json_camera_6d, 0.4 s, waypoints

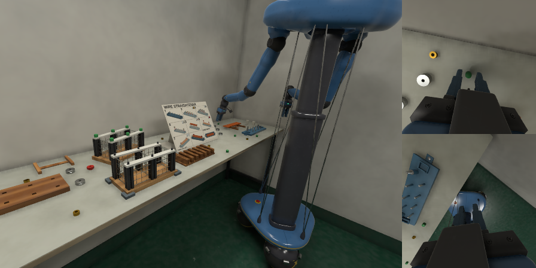R 741 -165 1620, -7 95 30, 100 4 8, 19. L 174 -142 1811, -28 85 45, 64 -18 74, 32. Base. Camera 439, 7 -95 -30
{"right": {"position": [0.741, -0.165, 1.620], "rotation": [-0.067, -0.307, 0.949, 0.996, 0.043, 0.084], "gripper": 0.019}, "left": {"position": [0.174, -0.142, 1.811], "rotation": [-0.715, -0.494, 0.495, 0.642, -0.183, 0.744], "gripper": 0.032}, "base": [0.000, 0.000, 0.000]}

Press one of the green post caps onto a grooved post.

{"right": {"position": [0.741, -0.165, 1.620], "rotation": [-0.067, -0.307, 0.949, 0.996, 0.043, 0.084], "gripper": 0.019}, "left": {"position": [0.173, -0.116, 1.822], "rotation": [-0.714, -0.495, 0.495, 0.643, -0.183, 0.744], "gripper": 0.032}, "base": [0.000, 0.000, 0.000]}
